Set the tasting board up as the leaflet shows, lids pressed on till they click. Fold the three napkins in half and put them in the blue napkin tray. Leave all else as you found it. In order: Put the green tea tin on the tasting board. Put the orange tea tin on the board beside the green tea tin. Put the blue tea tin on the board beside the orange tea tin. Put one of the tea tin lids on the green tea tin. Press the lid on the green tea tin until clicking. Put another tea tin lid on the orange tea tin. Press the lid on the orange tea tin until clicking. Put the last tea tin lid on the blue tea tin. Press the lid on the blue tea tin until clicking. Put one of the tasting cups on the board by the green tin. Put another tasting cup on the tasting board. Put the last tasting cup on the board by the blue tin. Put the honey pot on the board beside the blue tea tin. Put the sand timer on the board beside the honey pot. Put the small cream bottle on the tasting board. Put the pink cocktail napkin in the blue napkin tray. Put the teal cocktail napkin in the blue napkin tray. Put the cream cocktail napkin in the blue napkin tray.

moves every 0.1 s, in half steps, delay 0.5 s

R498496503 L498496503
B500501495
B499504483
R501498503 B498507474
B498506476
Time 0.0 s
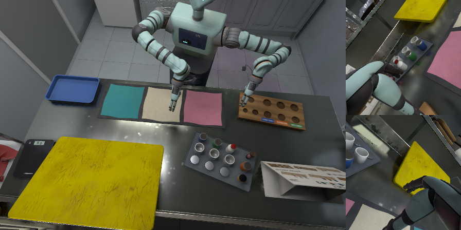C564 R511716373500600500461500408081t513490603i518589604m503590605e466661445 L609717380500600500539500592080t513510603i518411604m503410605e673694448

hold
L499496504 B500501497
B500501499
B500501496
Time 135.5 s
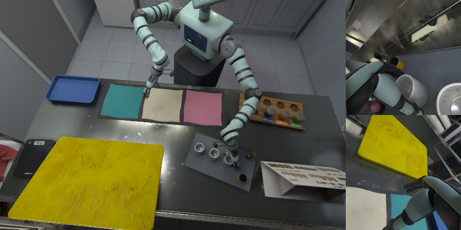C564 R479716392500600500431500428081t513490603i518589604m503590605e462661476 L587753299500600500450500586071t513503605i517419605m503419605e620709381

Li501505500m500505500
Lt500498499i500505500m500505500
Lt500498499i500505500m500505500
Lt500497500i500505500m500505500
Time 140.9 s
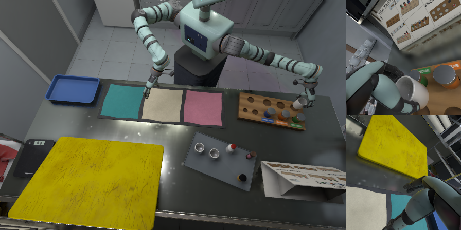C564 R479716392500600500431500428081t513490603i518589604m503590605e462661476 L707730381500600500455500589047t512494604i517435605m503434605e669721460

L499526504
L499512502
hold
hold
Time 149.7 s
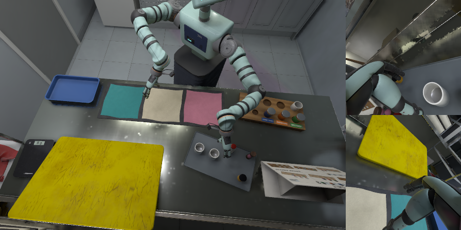C564 R478716392500600500431500428081t513490603i518589604m503590605e462661476 L568730308500600500471500596073t513503604i518418605m503418605e617702378

hold
hold
hold
hold
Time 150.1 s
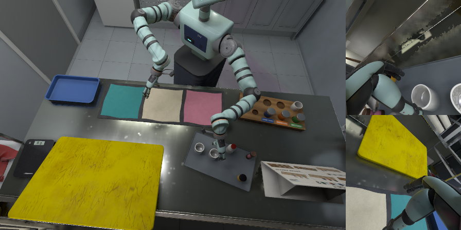C564 R479716392500600500431500428081t513490603i518589604m503590605e462661476 L566738308500600500470500596073t513503604i518418605m503418605e616706379

hold
L502494504
hold
hold
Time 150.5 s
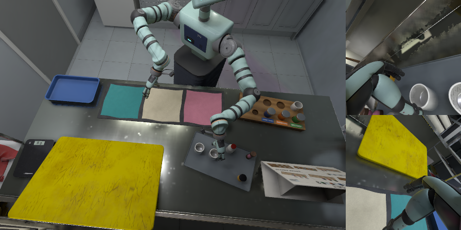C564 R478716392500600500431500428081t513490603i518589604m503590605e462661476 L566738308500600500470500596073t513503604i518418605m503418605e617706379

L501496503
hold
L501498503
L501504503
L499510504
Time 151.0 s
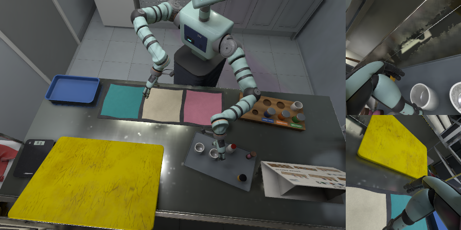C564 R479716392500600500431500428081t513490603i518589604m503590605e462661476 L566738308500600500470500596073t513503604i518418605m503418605e617706379

L499516504
L499520504
L501526503
L501530503
L499530504
L499526504
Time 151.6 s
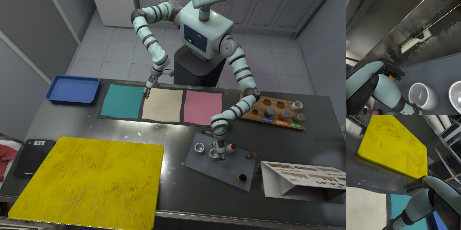C564 R479716392500600500431500428081t513490603i518589604m503590605e462661476 L566741308500600500470500596073t513503604i518418605m503418605e617707379

L499520504
L502514504
L501510503
L501504503
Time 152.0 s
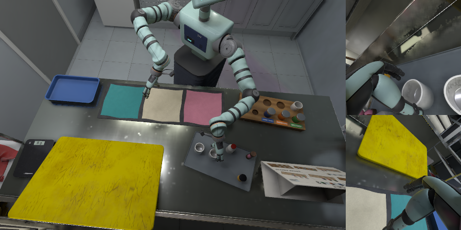C564 R479716392500600500431500428081t513490603i518589604m503590605e462661476 L566748308500600500470500596073t513503604i518418605m503418605e617710380

hold
hold
hold
Lt500494500i500505500m500505500
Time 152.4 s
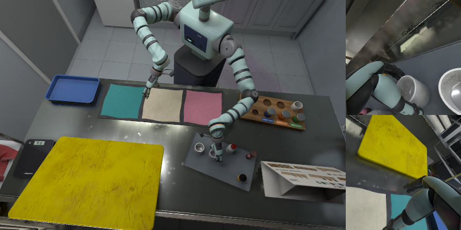C564 R479716392500600500431500428081t513490603i518589604m503590605e462661476 L566753308500600500470500596073t513503604i518418605m503418605e617712380

hold
Lt499494500i500505500m500505500
Lt499495500i500505500m500505500
Lt500494500i500505500m500505500
Lt500495500i500505500m500505500
Lt500495500i500505500m500505500
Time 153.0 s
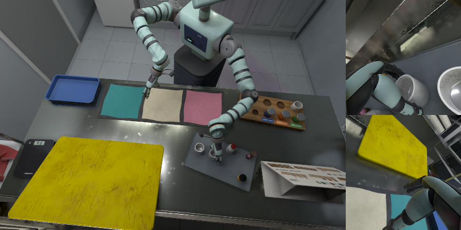C564 R479716392500600500431500428081t513490603i518589604m503590605e462661476 L566753308500600500470500596064t513499604i518422605m503422605e617712380

Lt500495500i500505500m500505500
Lt500501500i500501500m500505500
Lt500497500i500502500m500501500
L499496504t500490500i500505500m500502500
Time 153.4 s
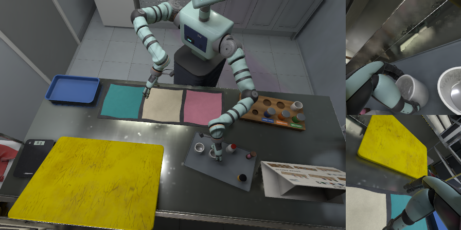C564 R479716392500600500431500428081t513490603i518589604m503590605e462661476 L566753308500600500470500596053t513493604i518428605m503427605e617712380

Lt501483498i500509499m500503499
Lt501482498i500510499m501505499
Lt501482498i499512499m501506499
Lm500507499
hold
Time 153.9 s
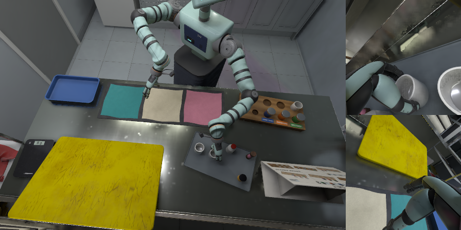C564 R479716392500600500431500428081t513490603i518589604m503590605e462661476 L566753308500600500470500596048t513491605i518430605m503431606e617712380

hold
L501482503
L501466503
L501448503
L499436504
L501422506
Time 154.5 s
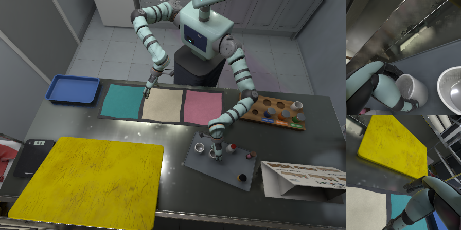C564 R479716392500600500431500428081t513490603i518589604m503590605e462661476 L566753308500600500470500596047t513491605i517430605m503431605e617712380

L504414508
L515426520500504500500
L533446534500508500500
L552470549500510500500
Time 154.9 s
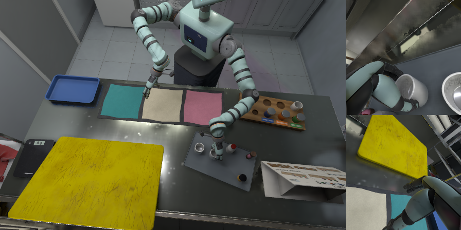C564 R479716392500600500431500428081t513490603i518589604m503590605e462661476 L566745308500600500471500596047t513491605i517431605m503431605e617708379

L564486559500512500500
L568494564501514498500
Re501504496 L565496565501514498500e581438554
Re501504496 L559496566503514499500e573472556
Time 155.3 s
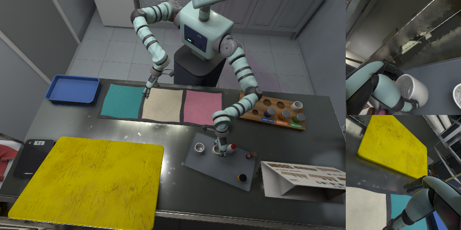C564 R478716392500600500431500428081t513490603i518589604m503590605e462661476 L569730311500600500472500596047t513491605i517431605m503431605e623701380

Re501504496 L559494566503516499500e566528556
L566496563501514498500e562564558
L573498561500510500500e554568563
L578498557e550566569
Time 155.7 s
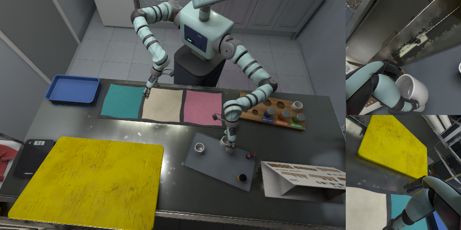C564 R479716392500600500431500428081t513490603i518589604m503590605e462661476 L582727323500600499482501598047t513491605i517431605m503431605e642688391

L580496556
L583500553501498498500
L582500550501494498500
L581500547501492498500
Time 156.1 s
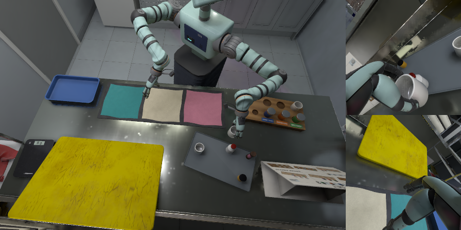C564 R479717392500600500431500428081t513490603i518589604m503590605e462662476 L595727336500600499493501600047t513491605i517431605m503431605e656700404

L583502546501494498500e520536571
L581502547501494498500e514536569
L583500548501492498500e513528571
L583500548501492498500e508526570
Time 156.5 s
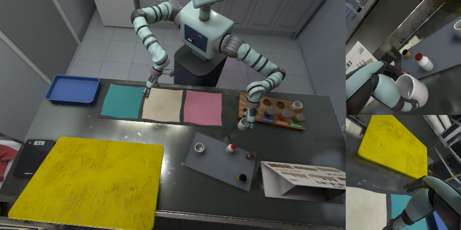C564 R479716392500600500431500428081t513490603i518589604m503590605e462661476 L613727348499600499493501600047t513491605i517431605m503431605e665710420

L583500548501494498500
L583500548501494498500
L583500548500494500500
L581500547500494500500e493522558
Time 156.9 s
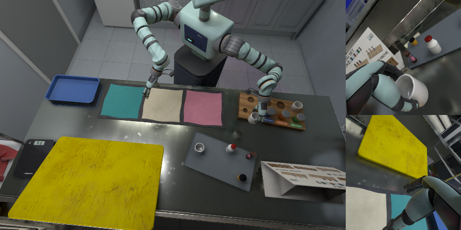C564 R479716392500600500431500428081t513490603i518589604m503590605e462661476 L630728357500600499489501599047t513491605i517431605m503431605e668717436

L581500547501492498500t500482498i500512499m501506499e489522548
L581500547501492498500e490516544
L580500546500494500500e491512542
L579500548500494500500e490512537
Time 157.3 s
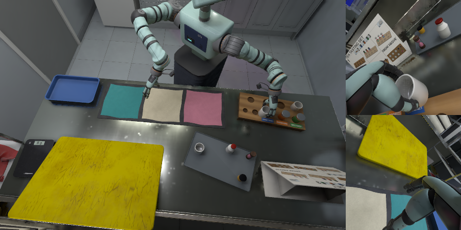C564 R479716392500600500431500428081t513490603i518589604m503590605e462661476 L648728367500600500484500599047t513491605i517431605m503431605e668722452

L579500548501494498500e492508530
L577500547501494498500e492506526
L576504544501494498500
L560520536500496500500
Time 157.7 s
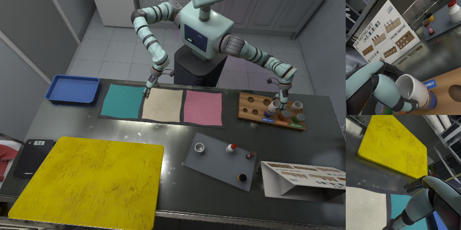C564 R479716392500600500431500428081t513490603i518589604m503590605e462662476 L666729377500600500480500598047t512491605i518431605m503431605e666726462

L541542525500496500500
L520552513e471546497
L506550506
L499540502
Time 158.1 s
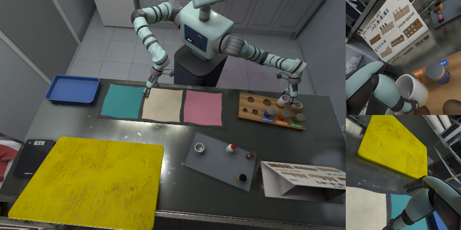C564 R479716392500600500431500428081t513490603i518589604m503590605e462661476 L683730387500600500475500597047t512491605i518431605m503431605e664728468

L499528502
L499514504t502482498
hold
L499498502
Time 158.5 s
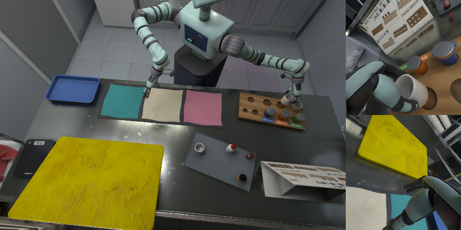C564 R479716392500600500431500428081t513490603i518589604m503590605e462662476 L691740391500600500473500596047t512491605i518431605m503431605e659736469

hold
hold
hold
L501496503
